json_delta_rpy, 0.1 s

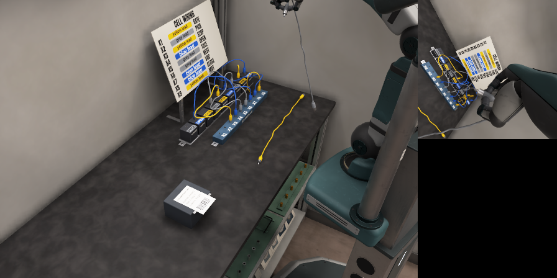R 475 -51 549, 13 -38 -92, 92 39 -3, 2, tips 18 34 106, 19 56 107, 7 45 63. Base. Camera -303 957 1027, 59 -51 -63, -66 -76 0

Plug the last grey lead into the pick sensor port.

{"arm": {"position": {"x": 0.3, "y": -0.8, "z": -0.1}, "grip": 0.00, "thumb": {"thumb_x": -1.0, "thumb_y": -2.1, "thumb_z": 1.0}, "index": {"index_x": -1.0, "index_y": 2.1, "index_z": 1.1}}}
